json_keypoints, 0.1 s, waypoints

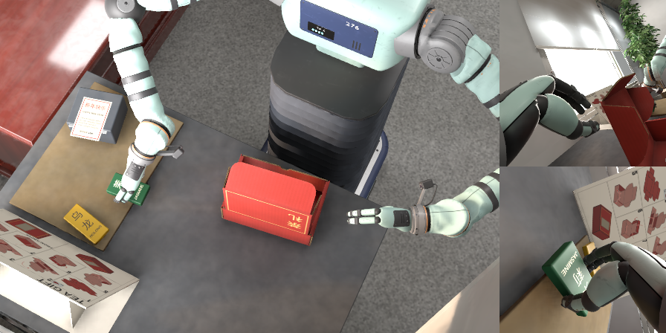R 578 -323 851, 4 -37 -93, 100 10 1, 49, tips 13 10 105, 18 72 105, 3 72 105. L 460 216 1021, 19 -79 -58, -55 40 -73, 22, tips 13 -22 105, 18 -56 106, 4 -57 105. Base. Camera 1030 250 2420, -37 -19 -91, -45 89 0
{"right": {"points": [572.6, -278.4, 961.7, 543.3, -326.7, 850.3, 612.2, -320.0, 850.8], "thumb": [12.6, 10.1, 104.6], "index": [17.5, 71.8, 105.5], "middle": [3.1, 72.2, 105.1]}, "left": {"points": [437.2, 311.1, 1090.6, 448.5, 224.4, 1005.8, 471.6, 207.6, 1036.4], "thumb": [12.8, -22.1, 104.7], "index": [17.7, -56.3, 105.5], "middle": [3.6, -56.8, 105.3]}, "base": [0.0, 0.0, 0.000]}

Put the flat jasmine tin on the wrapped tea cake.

{"right": {"points": [530.9, -223.3, 987.7, 507.5, -270.7, 876.6, 561.7, -265.7, 876.3], "thumb": [13.8, 35.0, 99.4], "index": [17.3, 56.2, 104.2], "middle": [3.3, 60.8, 103.2]}, "left": {"points": [437.7, 311.2, 1090.4, 449.1, 224.5, 1005.7, 472.1, 207.7, 1036.2], "thumb": [12.8, -22.2, 104.7], "middle": [3.7, -57.1, 105.7]}, "base": [-0.1, 0.0, 0.000]}
